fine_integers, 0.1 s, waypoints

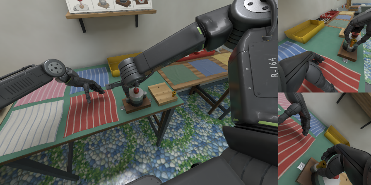R 485 -94 109, -1 0 -100, 100 -6 -1, 24, tips 13 21 105, 20 58 106, 5 58 105, -8 34 53, -19 34 48. L 536 51 84, -52 -23 -83, -72 63 28, 81, tips 13 10 103, 18 -89 104, 3 -90 105, -11 -90 102, -24 -88 86. Base. Head -20 45. Camera 131 -28 467, 66 -24 -71, -34 -94 0
48463,-9408,10930,-22877,-21449,206,2415,1271,2094,10473,1975,5764,10562,539,5772,10543,-841,3429,5332,-1859,3377,4750,53635,5077,8449,11370,-22737,-360,8060,1262,1035,10330,1773,-8905,10425,337,-8955,10525,-1054,-9011,10210,-2367,-8788,8574,0,0,0,-3498,7844

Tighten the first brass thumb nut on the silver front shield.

48563,-9607,10939,-18745,-25216,47,2524,1209,2026,10473,1970,5688,10563,538,5780,10541,-841,3429,5468,-1773,3379,4831,53609,5117,8454,11389,-22732,-280,8060,1262,1035,10330,1773,-8905,10425,337,-8955,10525,-1055,-9011,10210,-2368,-8788,8574,28,10,-1,-3332,7688
